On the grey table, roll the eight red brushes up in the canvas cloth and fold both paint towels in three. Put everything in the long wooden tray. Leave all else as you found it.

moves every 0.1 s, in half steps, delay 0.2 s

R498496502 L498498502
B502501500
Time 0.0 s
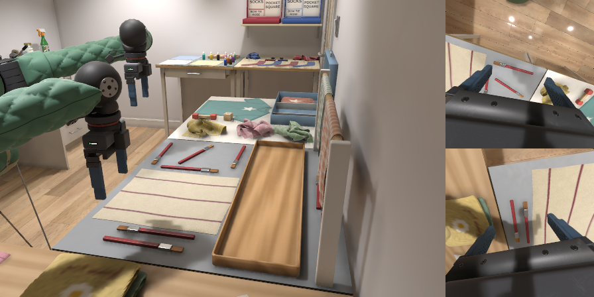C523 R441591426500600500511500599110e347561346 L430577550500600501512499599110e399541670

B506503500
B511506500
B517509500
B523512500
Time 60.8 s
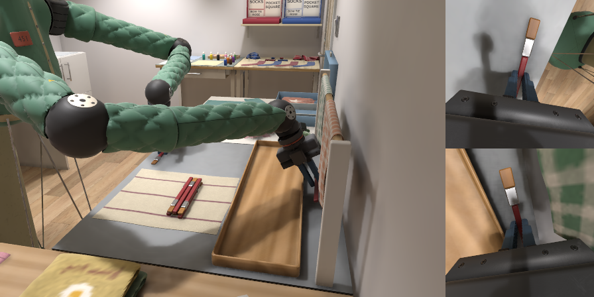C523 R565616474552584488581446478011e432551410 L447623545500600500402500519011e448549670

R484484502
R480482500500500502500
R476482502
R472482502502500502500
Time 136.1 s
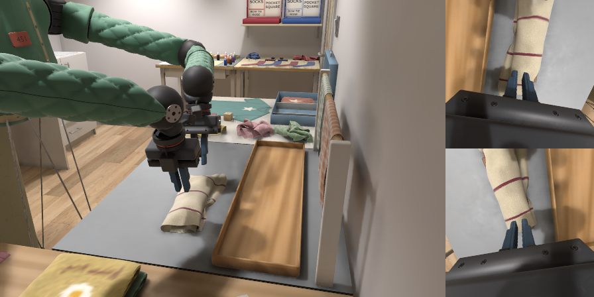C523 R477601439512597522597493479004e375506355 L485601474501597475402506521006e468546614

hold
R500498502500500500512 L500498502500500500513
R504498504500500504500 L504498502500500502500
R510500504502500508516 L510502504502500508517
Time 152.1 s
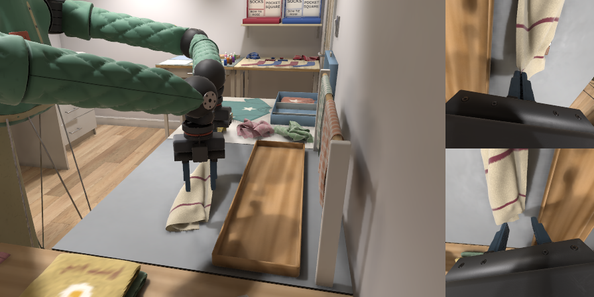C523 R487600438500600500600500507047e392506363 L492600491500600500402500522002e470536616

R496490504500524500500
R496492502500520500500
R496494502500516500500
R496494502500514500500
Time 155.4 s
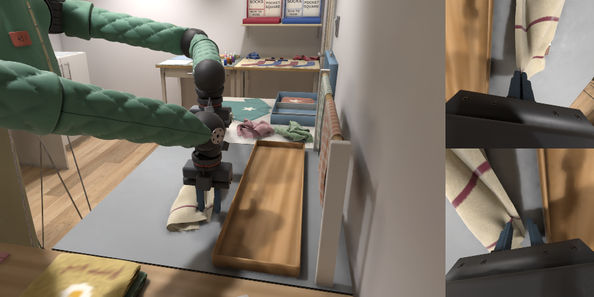C523 R492621447502600509598500478030e399518368 L492600491500600500402500522002e470535616

hold
hold
R498498502500500500495
R498498502500500500491
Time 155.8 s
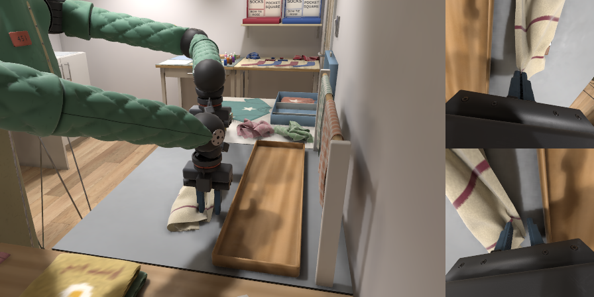C523 R492621447502600509598500478030e399518368 L492600491500600500402500522002e470535616

R496498502
R494498502498500500496
hold
R494496504500500498495
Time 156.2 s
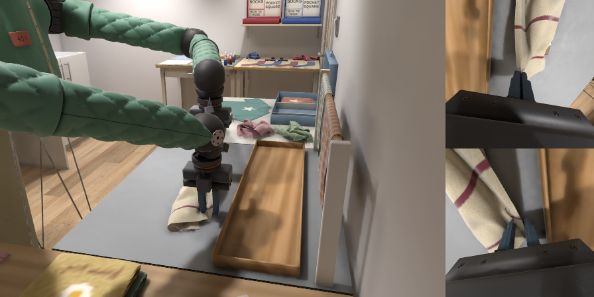C523 R492622447502600509598500478017e399518368 L492600491500600500402500522002e470535616

hold
R494496502500500500497
R494496504
R494498504500500500497
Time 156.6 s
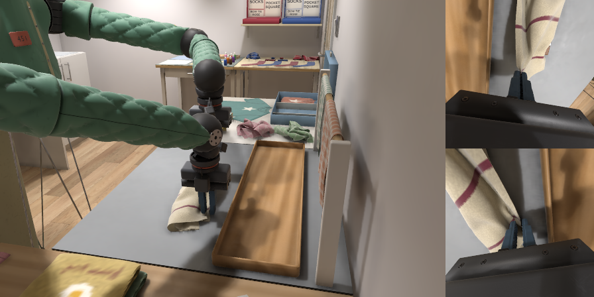C523 R491622447502600509598500478008e399518368 L492600491500600500402500522002e470535616

R494498502
R494496502
R494496502
R494498504
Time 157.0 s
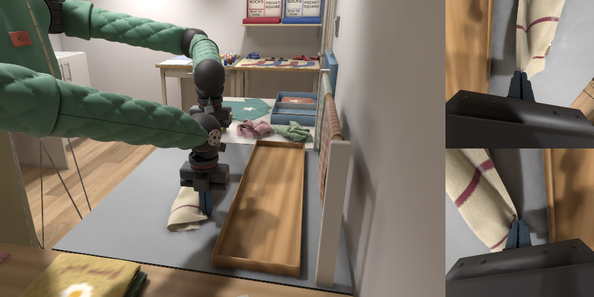C523 R490622447502600509598500478002e398518367 L492600491500600500402500522002e470535616

R494498504
R494496504
hold
hold
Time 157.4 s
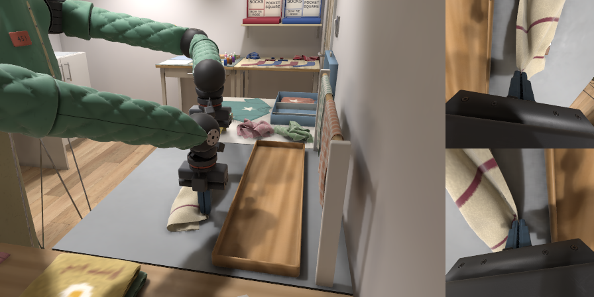C523 R489622447502600509598500478002e398518367 L492600491500600500402500522002e470535616

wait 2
R500490498
R500482496
R502468490e508488504 L496496500
R502460488
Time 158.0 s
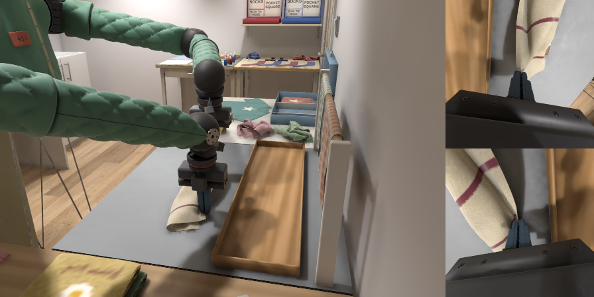C523 R489620447502600509598500478002e397517367 L492600491500600500402500522002e470535616

R504452486 L498496498
R500452488 L498496498
R496450490 L496496498498500500500
R490450492 L494496500496500502500
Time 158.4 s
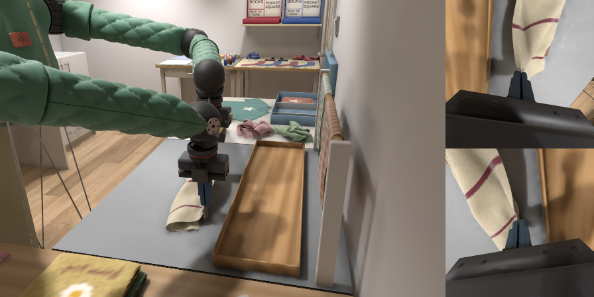C523 R490612444502600509598500478002e395513365 L492599490500600500402500522002e471536615

R484448492 L492494500492500502500
R480444494 L488492498492500502500
R476446496 L486488498492500502500
R474452496e490482494 L486486498494500500500
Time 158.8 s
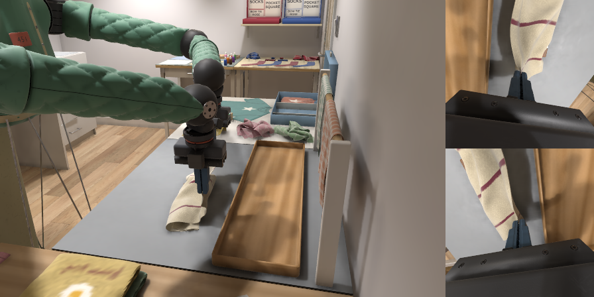C523 R487602442502600509598500478002e390510362 L490599490499600496402500522002e470537617

R470456498 L482486500494500500500
R468456500 L476482500
R460462502 L470478502498500502500
R454462504 L464474500
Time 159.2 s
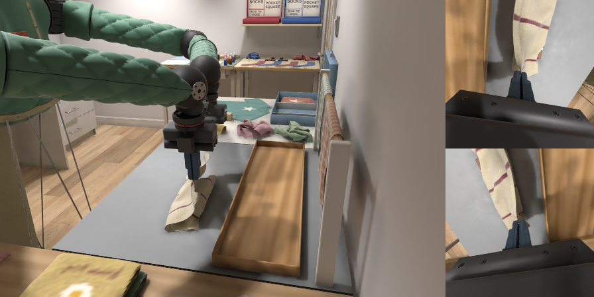C523 R482593441503600509598499478002e385506359 L487597489499600492402500522002e470537619

R450470506 L460476502
R450480508 L458482506498500500500
R450490510 L458490510498500498500
R448496514498500498500 L456496512
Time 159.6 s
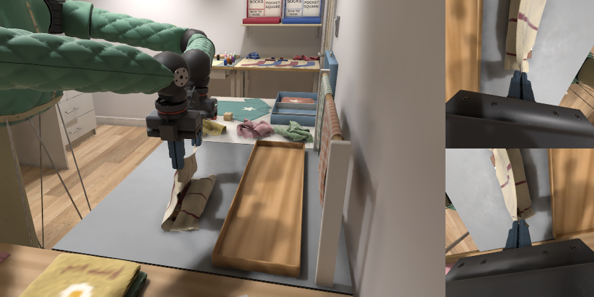C523 R471587442503600509598499478002e378505356 L478592490498600491402500521002e470536620

R444500516498500496500 L452498512500500496500
R442500514498500494500e470502488 L450500512498500494500
R442502514498500492500e470500488 L448502512498500492500
R442502514498500492500 L450504514498500492500
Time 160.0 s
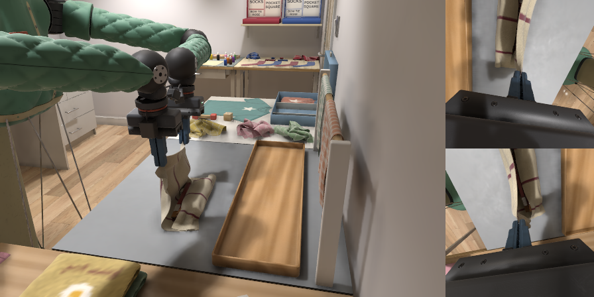C523 R461587444505600508598497478002e371505353 L470592491501600491402503522002e469537623

R446508516498500492500 L452506512498500492500
R448514514498500492500 L456512512498500492500
R450522514498500492500 L456518512498500492500
R452526512498500492500 L458522512498500490500
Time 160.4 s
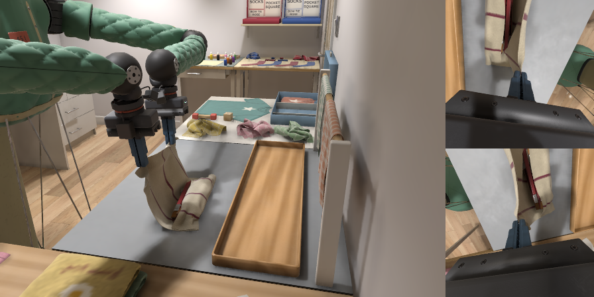C523 R450589447512599506597490478002e363507351 L461594494507599489403510521002e468538625

R454530512498500490500 L460528510498500490500
R458532512498500490500 L464526508498500490500
R460536510498500490500 L466530510498500490500
R464536510498500490500 L470530510498500490500
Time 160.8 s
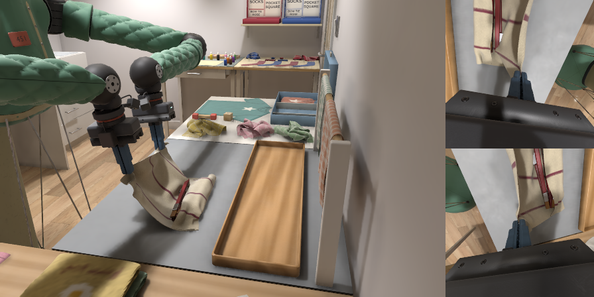C523 R441596449518598505596483478002e357510349 L453600495514598488404516521002e467542626

R466540510498500490500e492514498 L472534508498500490500
R470542508498500490500e496514500 L474536508498500490500
R476540508498500490500e498518500 L478534506498500490500
R478540506498500490500e502520504 L482536506498500490500
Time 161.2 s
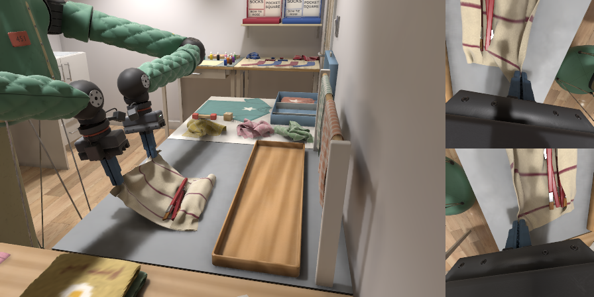C523 R435605450525597504595476479002e354513349 L447607496521597487405523521002e466546626

R482540504498500492500 L486532504496500490500
R486540504498500492500 L488532504498500492500
R490540504498500492500 L490530504498500492500
R492536504498500492500 L492530504498500492500
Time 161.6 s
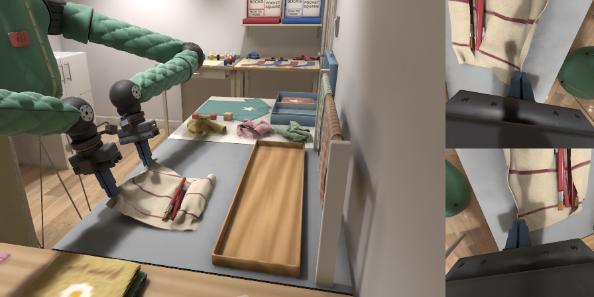C523 R431613451531595502593470479002e354517349 L445614497527595485407530520002e465551626

R492528504498500494500 L492524504498500494500
R494520504498500496500 L496514502498500496500
L498506502
R498500502500500498500
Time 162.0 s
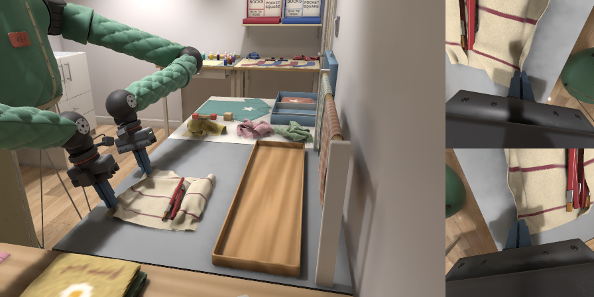C523 R430621451535594501592466479002e355520349 L444620497531594484408534520002e463555626

hold
hold
hold
hold
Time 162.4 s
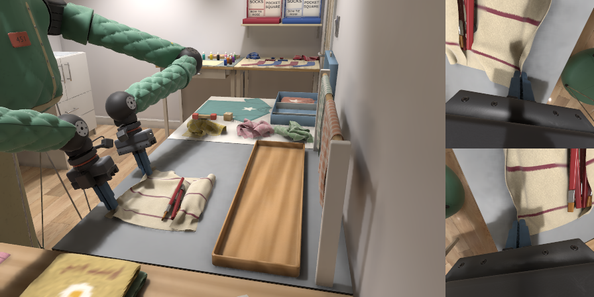C523 R430621451536593501592465479002e355520349 L444620497531594484408534520002e463555626

hold
hold
R498498502500500500514 L498496502500500500514
Le504490494
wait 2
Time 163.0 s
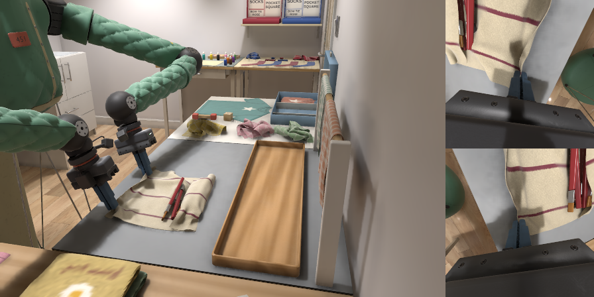C523 R430621451535594501592466479016e355520349 L443620497531594484408534520006e464554626

hold
hold
hold
hold
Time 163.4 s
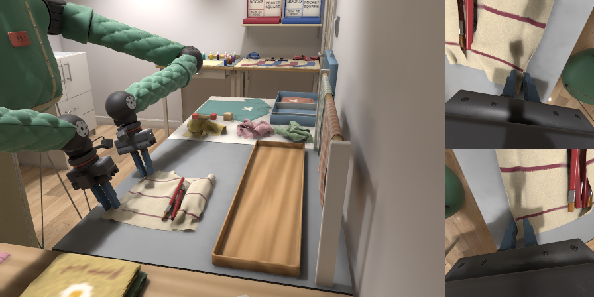C523 R430621451535594501592466479016e355520349 L444620497531594484408534520016e464553625

R496490502500500502500 L496492502
R494484502500500504500 L492486502500500502500
R490476504500500508500 L490476504502500506500
R488472504502500510500 L488472504502500508500
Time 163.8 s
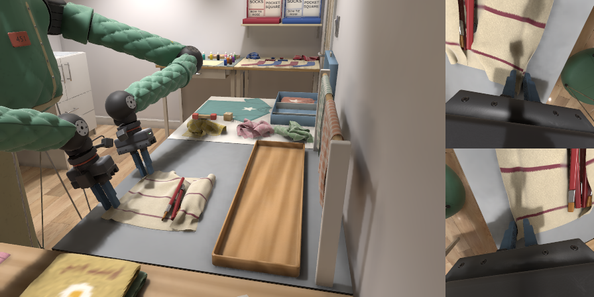C523 R430619451534594502592467479016e354520349 L443619497530594484408533520016e464553625

R490470504502500512500 L490470504502500510500
R494472504502500512500 L492476504502500510500
R506476502504500512500 L504480502502500510500
R522480500504500512504e524484504 L518484502502500512503
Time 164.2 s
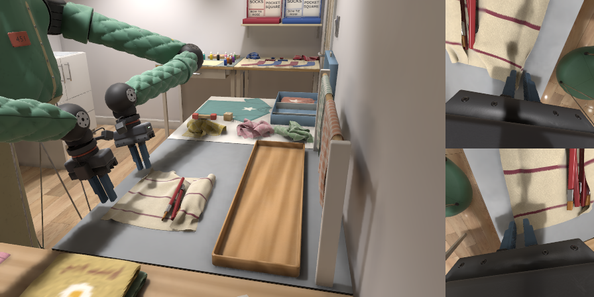C523 R428614452527596503594474479016e354517349 L441614498524596485406527521016e465551626

R544482498504500512500e542484510 L536484500502500514500
R562484500502500514507e558486512 L552484498500500516505
R576484498504500514500e566486518 L564486496500502516500
R584484498504500514503e572488522 L572486496500502516500
